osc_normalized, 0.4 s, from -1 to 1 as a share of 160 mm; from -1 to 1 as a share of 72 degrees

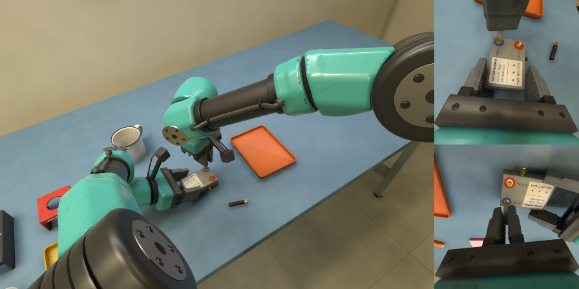R 743 37 81, 0 0 -100, -25 97 0, 9. L 728 101 34, -6 -89 -45, -100 7 -1, 60. Camera 343 240 599, 58 -36 -73, -58 -81 -6

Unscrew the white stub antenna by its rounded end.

[0.000, -0.005, 0.001, -0.004, -0.002, 0.646, 1.00, 0.000, 0.000, 0.000, 0.000, 0.000, 0.000, -0.06]
